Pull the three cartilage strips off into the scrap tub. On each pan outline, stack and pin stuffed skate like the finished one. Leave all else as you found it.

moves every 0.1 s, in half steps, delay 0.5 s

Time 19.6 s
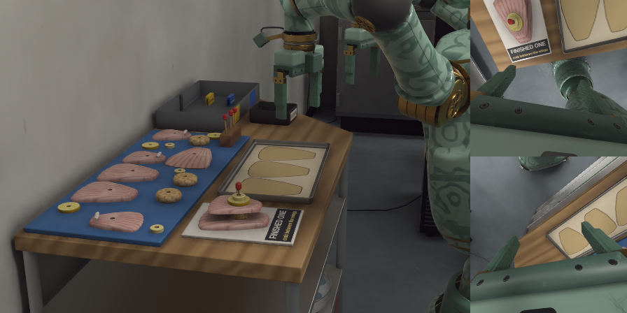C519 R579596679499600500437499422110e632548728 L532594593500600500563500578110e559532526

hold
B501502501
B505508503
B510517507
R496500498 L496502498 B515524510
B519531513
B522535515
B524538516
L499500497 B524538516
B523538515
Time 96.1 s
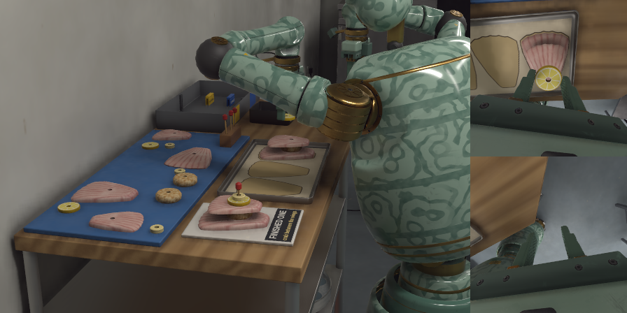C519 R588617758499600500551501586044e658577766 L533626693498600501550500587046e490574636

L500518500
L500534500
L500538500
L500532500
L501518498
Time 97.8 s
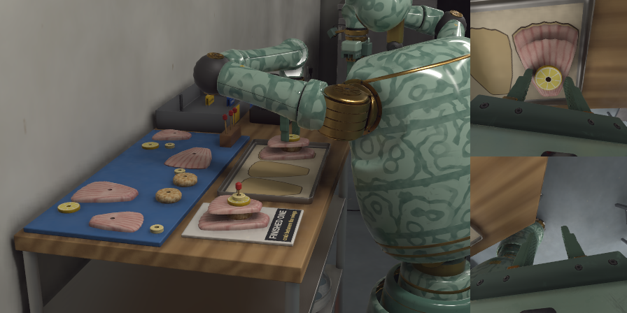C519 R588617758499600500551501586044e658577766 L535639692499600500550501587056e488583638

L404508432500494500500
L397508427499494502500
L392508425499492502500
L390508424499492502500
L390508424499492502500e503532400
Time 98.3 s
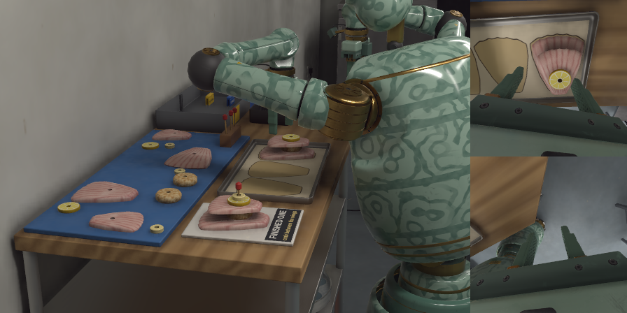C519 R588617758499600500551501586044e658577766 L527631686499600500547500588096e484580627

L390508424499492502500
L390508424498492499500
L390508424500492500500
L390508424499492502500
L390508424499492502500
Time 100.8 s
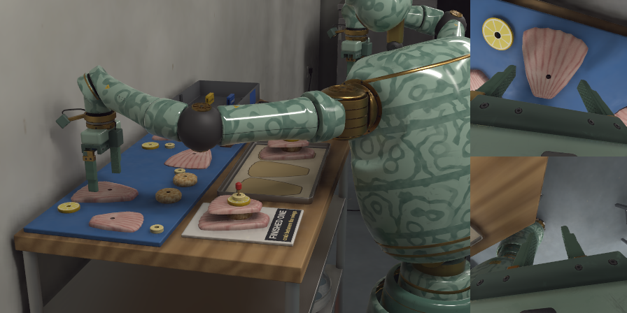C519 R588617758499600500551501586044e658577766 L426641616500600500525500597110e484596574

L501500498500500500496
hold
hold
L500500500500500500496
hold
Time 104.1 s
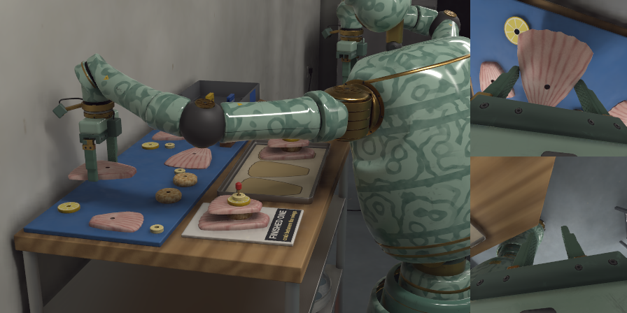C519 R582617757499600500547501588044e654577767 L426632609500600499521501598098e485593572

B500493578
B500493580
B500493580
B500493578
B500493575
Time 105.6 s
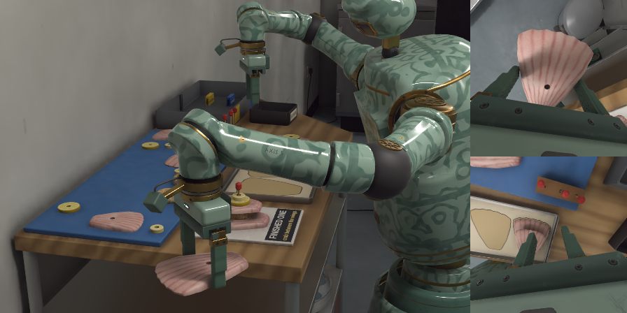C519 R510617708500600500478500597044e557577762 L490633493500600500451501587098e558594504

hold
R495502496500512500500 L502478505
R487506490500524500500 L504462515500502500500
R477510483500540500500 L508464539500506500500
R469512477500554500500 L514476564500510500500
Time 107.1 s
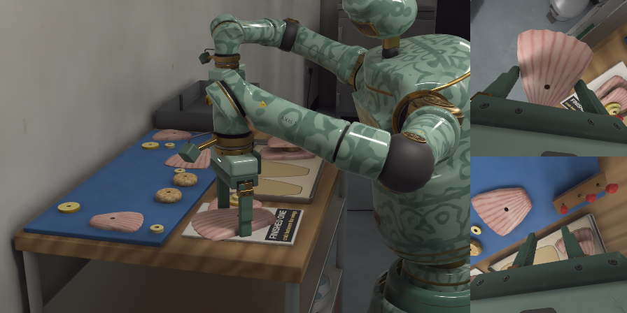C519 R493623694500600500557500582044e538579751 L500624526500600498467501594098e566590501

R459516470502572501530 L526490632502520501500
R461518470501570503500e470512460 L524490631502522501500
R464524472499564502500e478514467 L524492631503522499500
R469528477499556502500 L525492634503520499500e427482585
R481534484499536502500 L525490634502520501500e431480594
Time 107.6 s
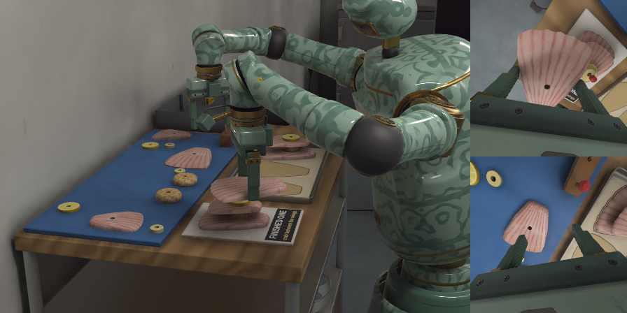C519 R481628686500600500596500529089e528583742 L507622561500600499485501599098e555585508

R492534494499514502500 L526490632502520501500e439480602
R499522497 L526490627502520501500e448480606
R502506501 L522496617503518499500e457492601
L519520600503516499500
R502498501500500500500 L515546580502512501500
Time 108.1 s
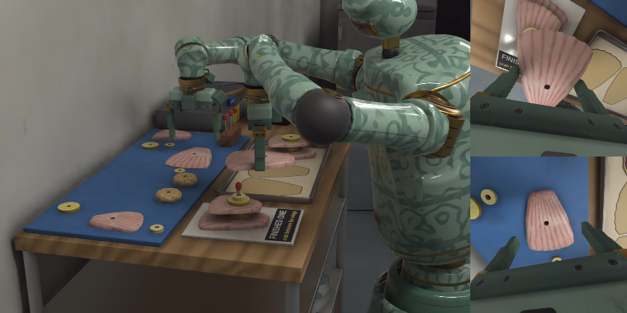C519 R472635679500600501596500472110e521587731 L513620595500600499504501600098e537578525

L510570549502508501500
L503580521
R501498498 L501570507e488560503
L501550503e493548501
L502524501
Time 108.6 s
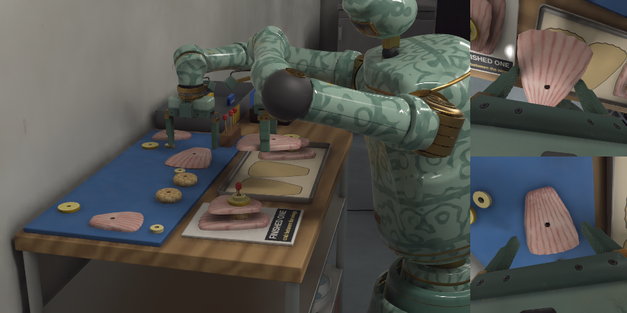C519 R471639678499600500595501469110e520590731 L518622625500600499520501598098e524575551

hold
hold
hold
R500510500 L500510500
R500520500 L500522500
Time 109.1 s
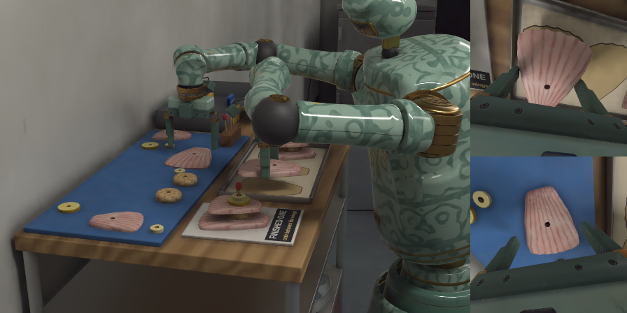C519 R471639678500600500595501469110e520590731 L519639629499600499522501598098e520588557

R498532499 L497536501
R498534499 L497540501
R501530498 L500534500
R503520499 L503522499
L503510499
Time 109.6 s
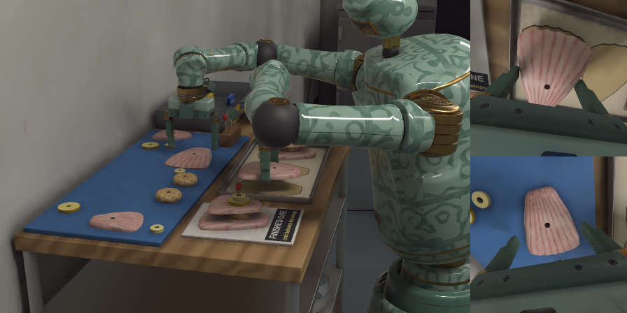C519 R471640678500600500595501469110e520591731 L519641629499600499522501598098e520589557

hold
hold
hold
R500502500500500500496 L500498500500500500511
hold
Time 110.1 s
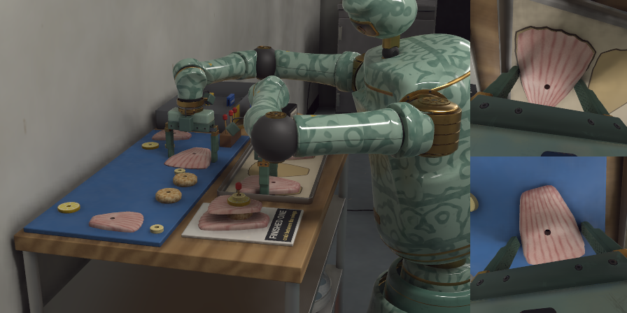C519 R471648678500600500595501469109e520595731 L518650629499600499522501598098e519596557

R502502501500500500496
hold
R502502501500500500496
hold
R502502501500500500496
hold
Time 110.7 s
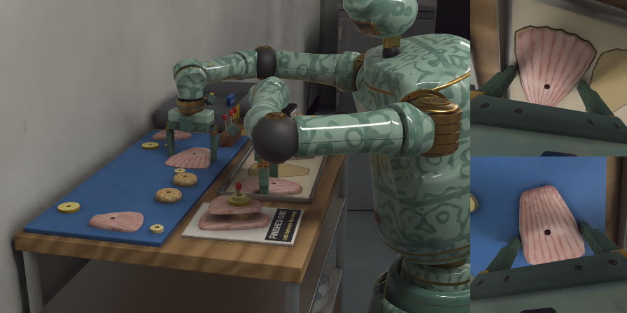C519 R470648678499600500595501469104e520595731 L518650629499600499522501598109e519597557

R500502500500500500496
hold
R500502500500500500506
R502490501 L502488501
R502470501500498500500 L503470499
R507458499500486500506 L494456495
R515460496500468500500 L473456487e502478490
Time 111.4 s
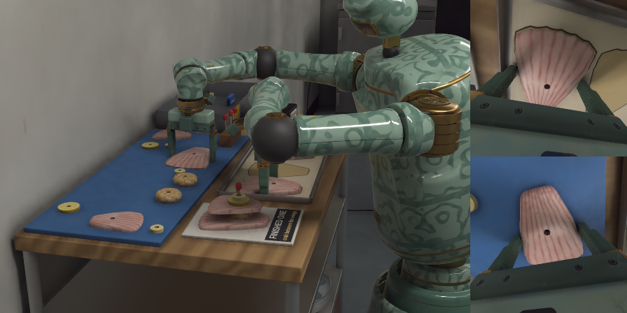C519 R471648678499600500595501469100e520595731 L518650629499600499522501598109e519596557

R520474494500450500500 L446468479500502500496e503496484
R526486492500434500500 L419484471e503506484
R530492492500428500500 L400492464e503512488
R533494491500428500506 L388494460499502502496e501516494
R531494490500428500500 L377494455e498518504
R530496492500428500500 L376494454499502502496e494516517
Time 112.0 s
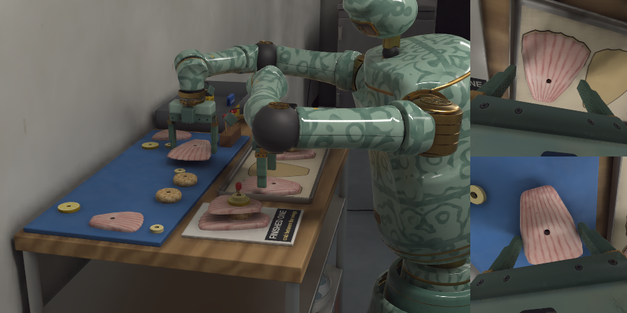C519 R472641678499600500598501480098e520591731 L516642628499600499522501598109e520591556

R530494492500428500500 L381494457
R533494491500426500500 L388494460501502503496
R531494490500428500500 L413496470
R531494490501428498500 L438498477498502504496
R530494492499428497500 L464498487
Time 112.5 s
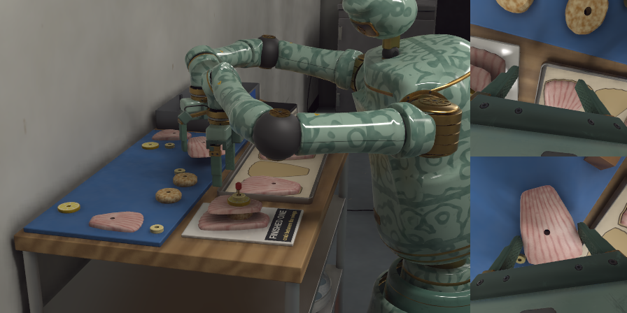C519 R479639675499600500590501543098e522588734 L489639618500600499524501597101e520594554

R530494492498428499500 L485498495498500504496
R533494491500426500500 L496498498499500502500
R531494490500426500500 L500498500499500502496
R531494490500428500500
R530494492500428500500 L502498501500500500496
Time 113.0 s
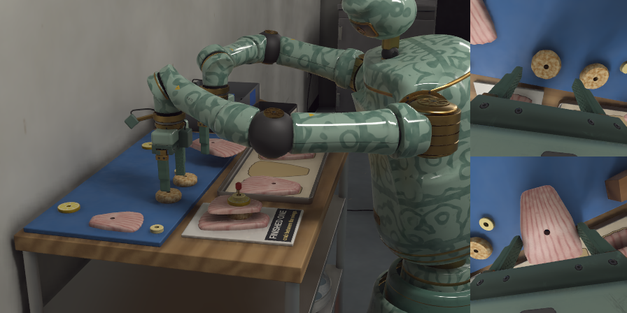C519 R487638673499600500544500590098e523585735 L464638609500600499525500597089e518596563

R530494492500428500500
R530494492500428500500 L502498501500500500496
R531494490501428498500
R531494490501426498500 L502500501500500500496
R531494490498428499500
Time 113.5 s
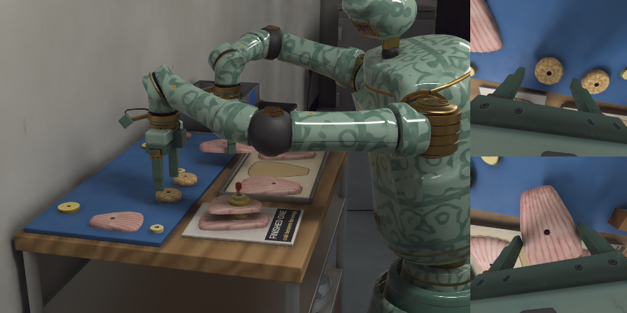C519 R495637670500600500478500598098e525582736 L461638608499600499526502597081e518596565

R530496492498428499500
R530494492500428500500
R531494490500426500500 L501498498
R531494490500428500500
R530496492500426500500 L503498499500500500497
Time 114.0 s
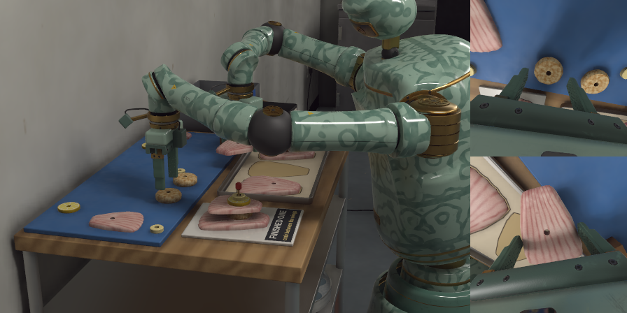C519 R503636668500600501422500562098e525579736 L461638608500600499526501597069e518596565

R530494492500428500500 L502498501500500500497
R530494492501428498500
R531494490501426498500
R529496489500428500500
R528494491498428499500e503484495
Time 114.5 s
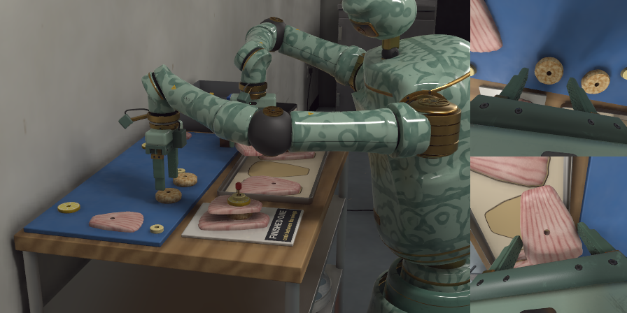C519 R511635665500600500400500499098e526576736 L461638608500600499526501597069e518596565

R530494492498428499500
R530498492500430500500
R526504492500440500500
R519516493500456500500
R509530495500476500500
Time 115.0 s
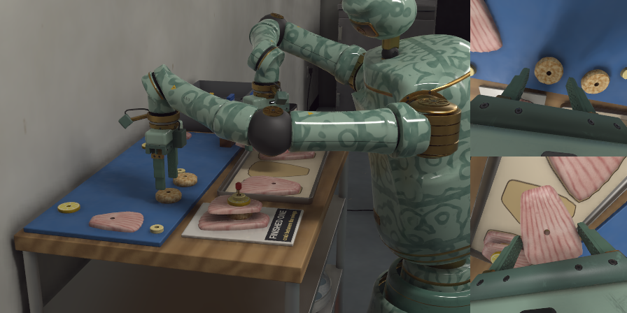C519 R518634663499600501423500436098e526573734 L461638608500600499526501597066e518596565

R505528498
R503514499
hold
R502498501500500500500
hold
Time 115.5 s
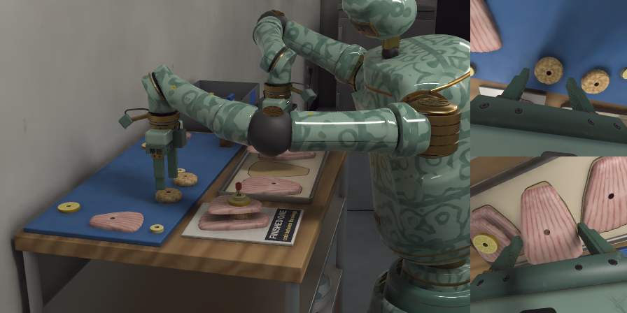C519 R525636661499600500470500405098e526571732 L461638608500600499526501597066e518596565

hold
R500520500 L502518501
R501540503 L502538501
R502546501498500499500 L501546498
R500538500 L501536498
R502522501 L502518501
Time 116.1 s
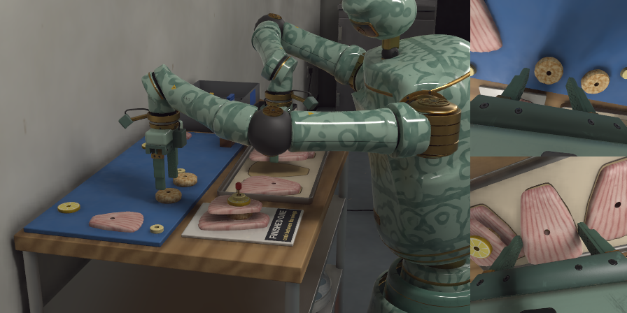C519 R525640661499600500474500404098e525573732 L461638608500600499526501597066e518596565

L502506501
hold
hold
R501498498500500500511 L502498501501500503497
L502498501501500503496
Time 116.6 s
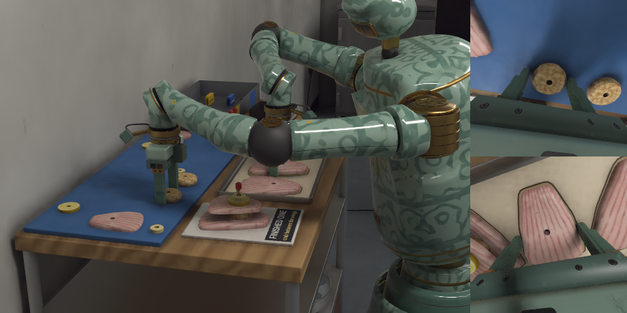C519 R525649661500600500473500404098e523579731 L461647608500600499526501597066e518601564

L502498501500500500500
L500498500500500500497
L500498500500500500500
L503498499500500500497
hold
R502500501
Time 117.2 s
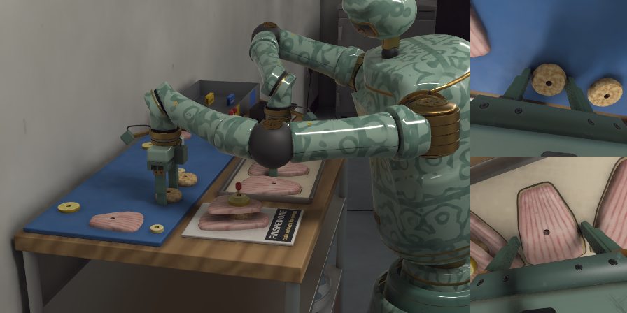C519 R525650661500600500473500404109e522579731 L462647608499600499526501597062e518601563

L500498500500500500497
hold
hold
hold
L502500501500500500497
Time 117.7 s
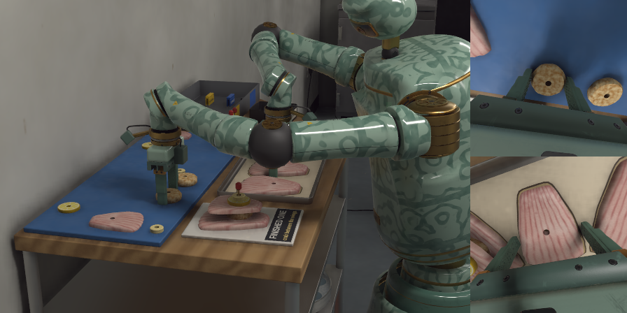C519 R525650661500600500473500404109e522579731 L462647608499600499526501597057e518601563

L502500501500500500496
L502500501500500500509
L502498501500500500497
L502498501500500500496
L500498500500500500509
L500498500500500500497
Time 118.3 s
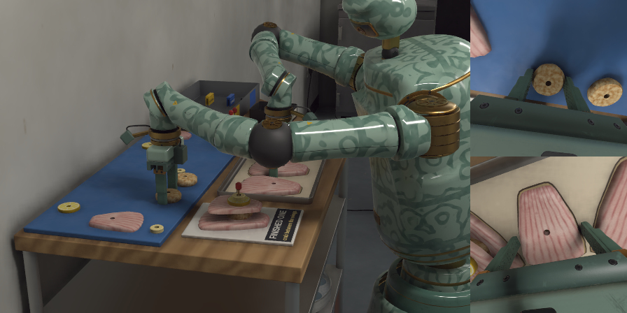C519 R525650661500600500473500404109e522579731 L461647608499600499526501597053e518601564

hold
hold
hold
hold
R502478501
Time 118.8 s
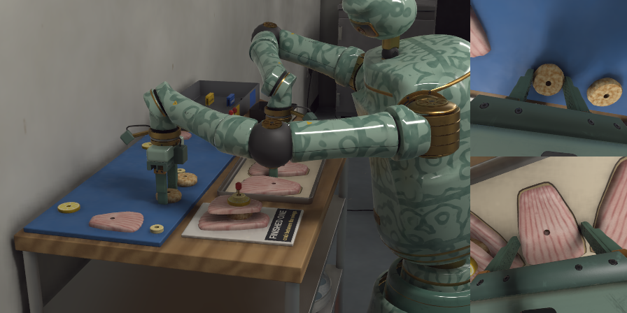C519 R525650661500600500473500404109e522579731 L461647608499600499526501597052e518601564

R501456503499502502500 L503496499500500500496
R494436508500512500500 L503480499500500500509
R483428518500526500497 L507464503
R466450535500546500500 L521460517
R451478548502564501497 L539466530
R444496553502572501500 L558478545
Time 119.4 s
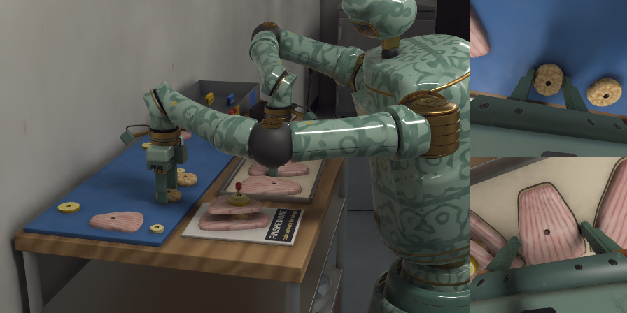C519 R525648661500600500473500404109e523578732 L461647608499600499526501597050e518601564

R441500554502574501497 L576488558501500498509
R443502555500572500500 L590492567
R441504554500574500497e520508527 L598494573
R441504554502574501500 L601494576e498488523
R441502554502572501497 L601494576e497486534
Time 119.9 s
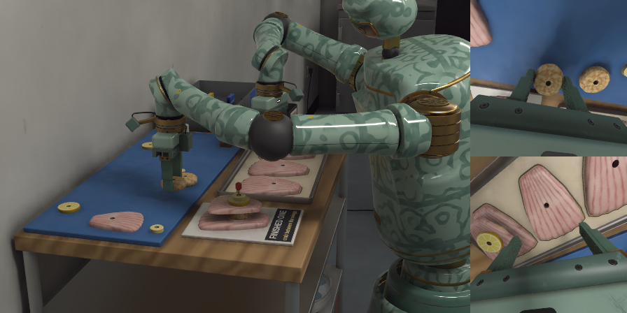C519 R518635668499600499444499417103e529573739 L466640612499600499526501597050e518597563

R443502555501572503500 L602494579e497480543
R443504555501572503497 L602494579e498480550
R441502554502572501500 L601494576e500478560
R440502556500574500497 L599494576e504476566
R443502555499574502500 L589494569e507480565
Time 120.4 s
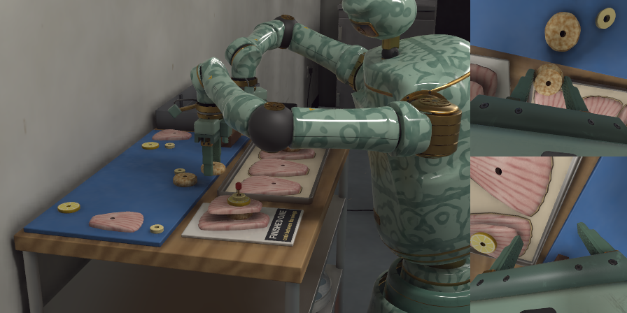C519 R503636683500600500404500471097e535576747 L488638629499600499526501597050e518593564

R443502555501572503500 L577494561e508482557
R441502554502572501500 L559496543e507490545
R442504552502572501500 L537496529500500500500
R442502552502572501500 L520496514
R443502555502572501500 L506498505
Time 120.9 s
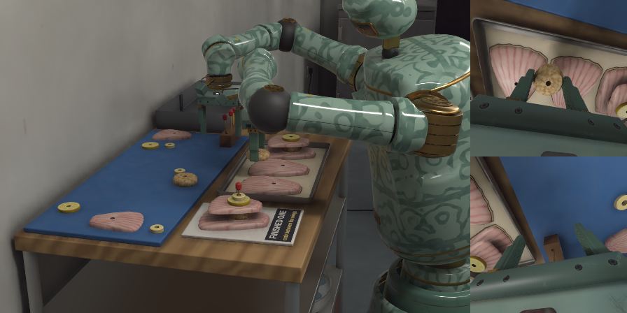C519 R487636698500600500407500537088e537579750 L515637649499600499526501597050e518587578

R441502554501572503500
R442502552501572503500
R446502550501566503500
R454500542502558501500
R465500532502542501500
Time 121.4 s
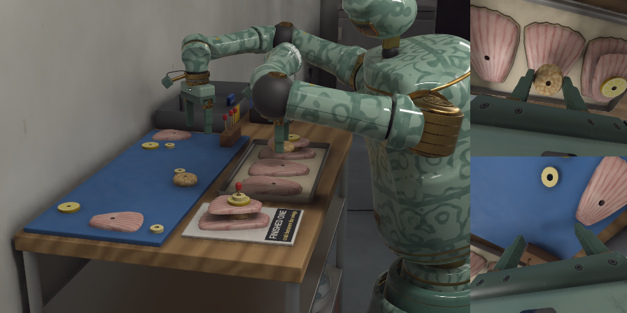C519 R472637713500600500451500587088e535582748 L528636660499600499526501597050e520584588

R476500522501528503500
R489500510499514502500
hold
hold
R503498499502500501500
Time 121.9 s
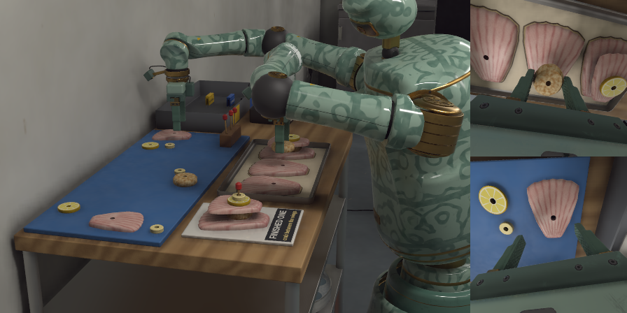C519 R458638727500600500512500599088e529584742 L528636660499600499526501597050e520584589

hold
hold
R501518498 L503520499
R499536497 L503542499
R499544497 L500548500
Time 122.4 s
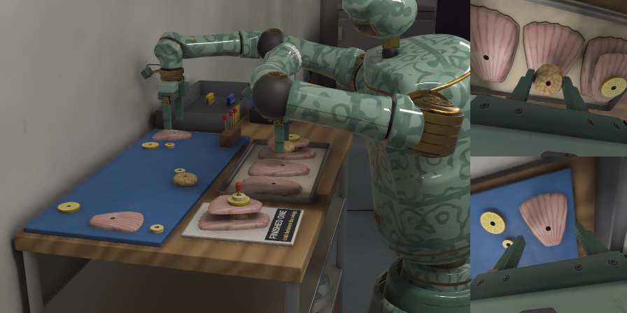C519 R455638730499600499525501597088e527585740 L528636660499600499526501597050e520584589

R501536498 L500538500
R503520499 L503522499
hold
hold
hold
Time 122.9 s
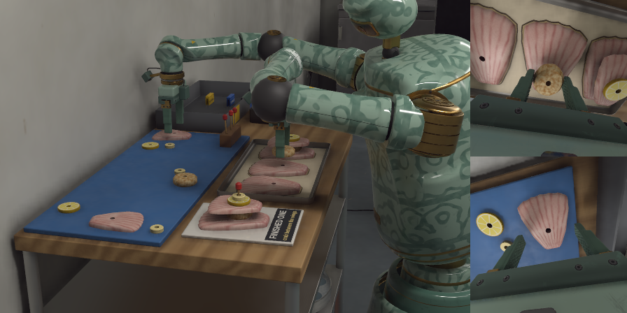C519 R455642730499600500525500597088e526587740 L528641660499600499526501597050e520587588

R501498498500500500497 L500498500500500500516
hold
hold
R502498501
hold
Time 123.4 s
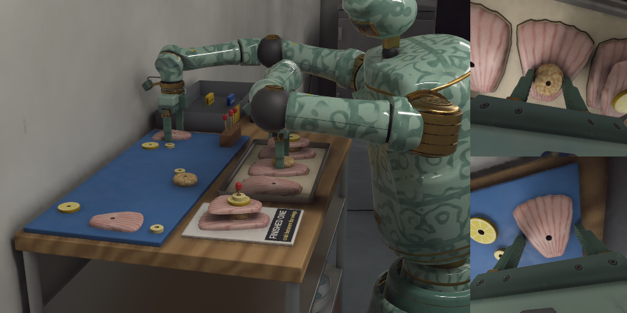C519 R454647729499600500525500597088e526589740 L528646660499600499526501597050e519591588

R502498501500500500497
hold
R500498500500500500497
hold
R503500499500500500497
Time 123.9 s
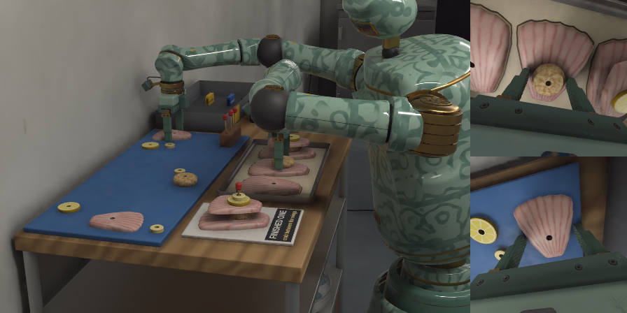C519 R454647729499600500525500597085e526589740 L528646660499600499526501597066e519591588

hold
R503498499500500500497
hold
R500498500
R500498500500500500497
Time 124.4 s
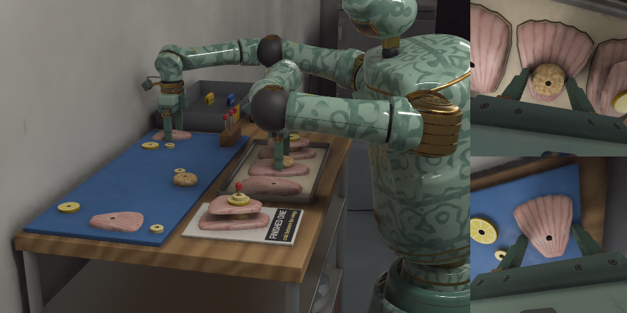C519 R454647729499600500525500597077e526589740 L528646660499600499526501597066e519591588

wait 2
R503480499 L503480499e500494500
R505460494 L499462497
R516454475500500500497 L488454492
R528462454 L473456487
R542476429500498500500 L453472478
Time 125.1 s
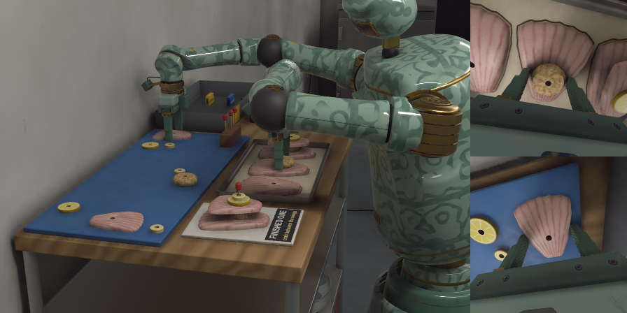C519 R454647729500600500525500597074e526589740 L528646660499600499526501597066e519591588

R553484410 L433490468
R565488400 L413502459e493522463
R574488395 L399504452e493528463
R583488400 L391504449e496526467
R591488406 L390504448e497522479
